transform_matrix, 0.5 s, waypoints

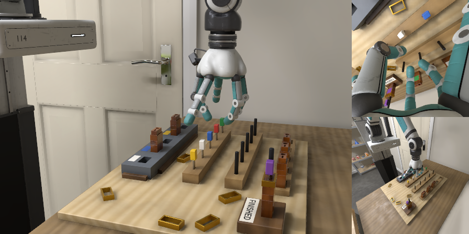R 575 114 139, -1 0 -100, 99 13 -1, 35, tips 0 -26 146, 113 -37 129, 15 20 146, -15 20 146, -113 -37 129. Base. Camera 853 -639 343, -44 86 -25, 89 46 -1
matrix: -0.128 0.992 -0.011 0.575 0.992 0.128 -0.003 0.114 -0.002 -0.011 -1.000 0.139; gripper: 0.035; thumb: 0.000 -0.026 0.146; index: 0.113 -0.037 0.129; middle: 0.015 0.020 0.146; ring: -0.015 0.020 0.146; little: -0.113 -0.037 0.129
base: 0.000 0.000 0.000

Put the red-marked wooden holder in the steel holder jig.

matrix: -0.137 0.991 0.000 0.715 0.991 0.137 0.003 0.132 0.003 0.000 -1.000 0.115; gripper: 0.034; index: 0.113 -0.037 0.130; little: -0.113 -0.037 0.130
